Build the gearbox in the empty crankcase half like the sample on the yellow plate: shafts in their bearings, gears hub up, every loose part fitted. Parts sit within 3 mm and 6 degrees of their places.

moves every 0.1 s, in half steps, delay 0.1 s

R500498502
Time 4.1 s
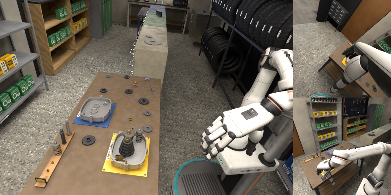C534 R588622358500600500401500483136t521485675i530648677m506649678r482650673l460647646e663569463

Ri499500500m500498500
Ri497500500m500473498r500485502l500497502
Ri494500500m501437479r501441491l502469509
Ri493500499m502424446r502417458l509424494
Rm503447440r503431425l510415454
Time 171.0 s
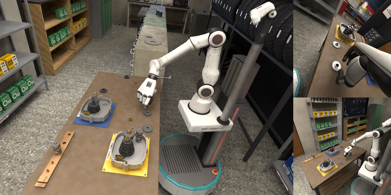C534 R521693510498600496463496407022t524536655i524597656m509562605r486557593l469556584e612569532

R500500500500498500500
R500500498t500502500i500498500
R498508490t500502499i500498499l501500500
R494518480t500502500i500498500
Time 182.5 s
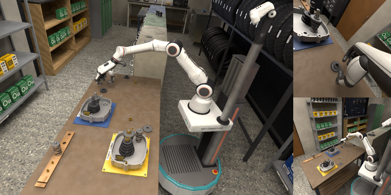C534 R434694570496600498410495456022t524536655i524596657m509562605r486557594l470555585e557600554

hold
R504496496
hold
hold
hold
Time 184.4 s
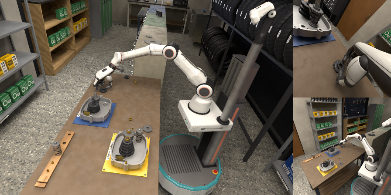C534 R431705567496600498410496456019t524538655i524595657m509562605r486557594l470555585e553605555

Ri501494500
Rt500502500i500494500
Rt500502500i501494500
Rt500503500i501494500
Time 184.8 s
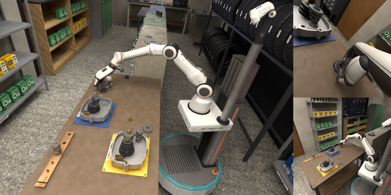C534 R431705567496600498410496456011t525542655i525587657m509562605r486557594l470555585e553605555

Rt500503500i500499500
R502500498t500502498i500497498r500500499l500500499
Rt500503497i500496497m500500497r500500497l500501497
Rt500505497i501493497m500500496r500500496
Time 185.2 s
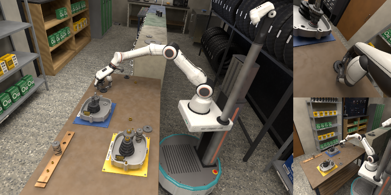C534 R431705567496600498410495456010t524542655i525586657m509562605r486557593l469555584e553605555

Rm500500495r500500496l501501497
R502498500t501507498i501493498m500500496r500501496l501501497
Rt501508498m500500496l501501497
Ri502492497m500500497r500501497l500501497
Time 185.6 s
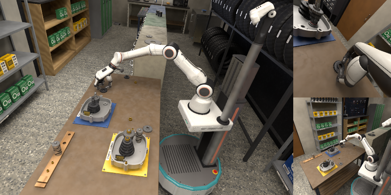C534 R431705567496600498410495456010t524542655i525585657m509562599r486558588l470557579e553605555

R502498500t501509497m500500497r500501497
R502490498i502491496l500500498
R502482496t500510496i501490495m500500498r499501498
R502470492
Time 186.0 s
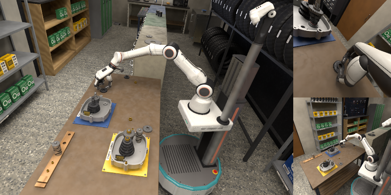C534 R431703567496600498410495456010t525543655i526585658m509562596r486559585l469557577e553605554

R502464488t501511495i502489494m500501498r500501498l500501498
R502456482
R502452474t501512495i502488494m500501498r500501498
R502448466
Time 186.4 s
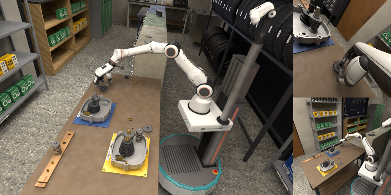C534 R431695563496600498410495456010t525543655i525585657m509563593r486560583l469558575e555601552

R502446460t501514494i502487493m500500498r499501498l501500499
R502442452
R502440444t502515494i503486493m500500498r500501498l500501498
R502436434
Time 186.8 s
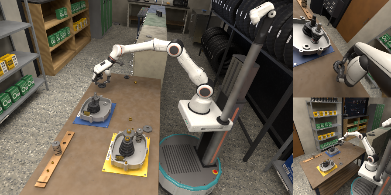C534 R430683553496600498410495456010t525543655i525585657m509563591r485560581l469559574e559596547

R502436426
R502438418m500501498r500501499
R502442414
R502448412
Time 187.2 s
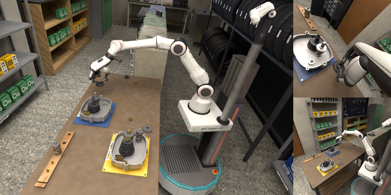C534 R430670535496600498410495456011t525543655i526585658m509564589r486561580l469559573e562591539

R501454408
R501464402
R499472398
R499486398
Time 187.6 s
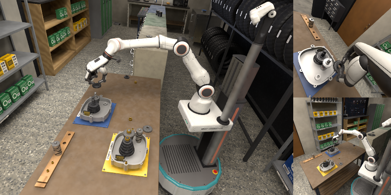C534 R429662514496600498410496456011t525543655i526585658m509564589r486561580l469559573e563589532

R501498400
R502510414
R502514430
R502510460
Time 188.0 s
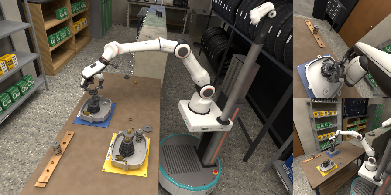C534 R429664494496600498411496456011t525543655i526585658m509564589r486561580l469559573e562590525

hold
hold
hold
hold
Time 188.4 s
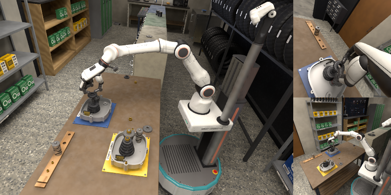C534 R429665493496600498411496456011t525543655i526585658m509564589r486561580l469559573e562590524

hold
hold
hold
R502498504
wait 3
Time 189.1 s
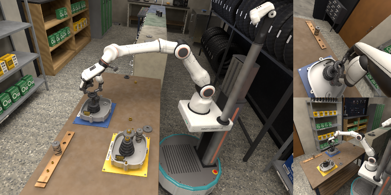C534 R429665493496600498411495455011t525543655i526585658m509564589r486561580l469559573e562590524

R504504502500500498500
R504512504498500496500
R504514504
R502512502
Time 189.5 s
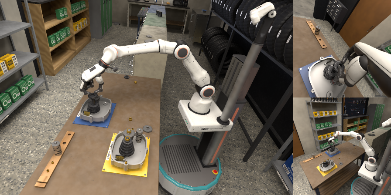C534 R430667493498600497410497456011t525543655i526585658m509564589r486561580l469559573e562591525

R502516500
R502524500
R502528500
R502530500
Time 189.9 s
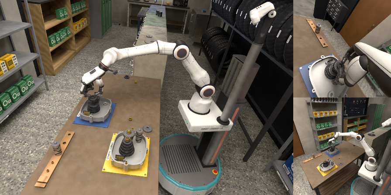C534 R429673493498600497410497456011t525543655i526585658m509564589r486561580l469559573e561592524

R502532500
R502528502
R502520502
R502512502
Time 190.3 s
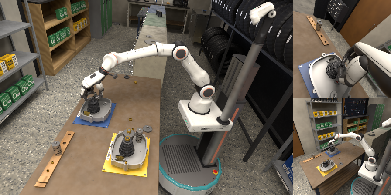C534 R429679493498600497410497456011t525543655i526585658m509564589r486561580l469559573e560593524

R502506500
hold
hold
Rt500507497i501492496
R502496502t500499500i500499500
